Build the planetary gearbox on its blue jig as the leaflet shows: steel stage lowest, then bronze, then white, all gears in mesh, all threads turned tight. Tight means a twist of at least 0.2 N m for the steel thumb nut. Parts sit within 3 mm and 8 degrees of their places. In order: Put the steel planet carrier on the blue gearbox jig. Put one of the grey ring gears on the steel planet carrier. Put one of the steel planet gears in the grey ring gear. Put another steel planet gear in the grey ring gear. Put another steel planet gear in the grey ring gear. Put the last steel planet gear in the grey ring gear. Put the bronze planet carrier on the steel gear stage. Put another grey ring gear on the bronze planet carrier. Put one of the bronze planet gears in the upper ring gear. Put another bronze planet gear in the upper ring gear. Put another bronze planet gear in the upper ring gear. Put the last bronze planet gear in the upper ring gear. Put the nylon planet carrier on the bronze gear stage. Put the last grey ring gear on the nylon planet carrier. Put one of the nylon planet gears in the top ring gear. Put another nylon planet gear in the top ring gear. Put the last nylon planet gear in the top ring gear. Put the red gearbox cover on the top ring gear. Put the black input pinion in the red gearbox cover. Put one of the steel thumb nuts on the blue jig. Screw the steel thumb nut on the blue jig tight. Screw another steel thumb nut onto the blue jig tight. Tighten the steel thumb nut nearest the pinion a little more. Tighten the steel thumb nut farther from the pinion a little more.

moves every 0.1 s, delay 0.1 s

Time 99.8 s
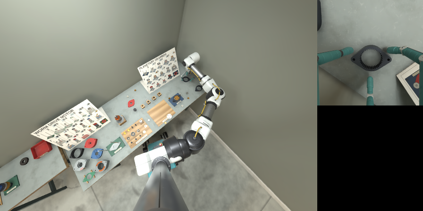C570 R576748421504600503422501563084t500451700i542524699m458524700e598671328

R499512499
hold
hold
Rt500503500i498499500m502499500
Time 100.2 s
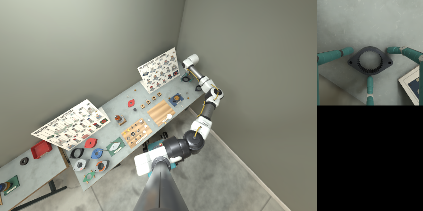C570 R576752421504600503422501563084t500451700i542524699m458524700e596673329

Rt500508500i493496500m507496500
Rt500502500i498499500m502499500
Rt500506499i492495499m508495499
Rt500504500i497498500m503498500
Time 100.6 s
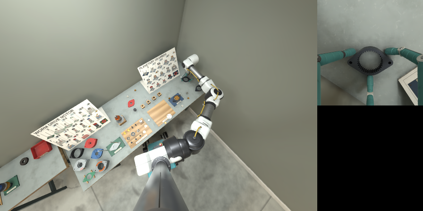C570 R576753421504600503422501563075t500456700i538522699m462522700e597673329

Rt500505500i496498500m504498500
Rt500501500
R499498499t500505499i492495499m509495499
Rt500509498i486492497m514492497
Rt500511498i485492497m515491497
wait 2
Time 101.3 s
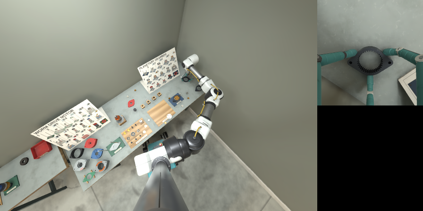C570 R576753421504600503422501563066t500461699i534519699m465520699e596673329

hold
Ri486494497
R499497498
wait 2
R499491497500499499500t500511498i483493497m518490496
R499485496500498499500t500515498i479490496m521488495
R497477494500495500500t500515497m522487494e504491499
R495472490500493500500i479490495e508487497
